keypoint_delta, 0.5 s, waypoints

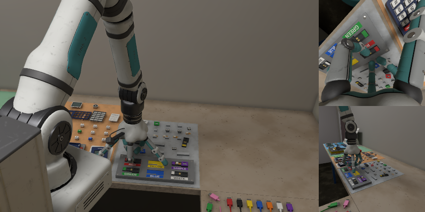R -56 792 946, 0 100 0, 7 0 100, 24, tips 0 -20 133, 112 -36 130, 12 16 133, -11 16 133, -112 -36 130. Base. Camera 822, 2 53 85, 100 -4 0

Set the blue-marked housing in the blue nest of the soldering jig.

R507500604501500505499500496t500500500i502499498m500500500r500500500l500500500 B500500500
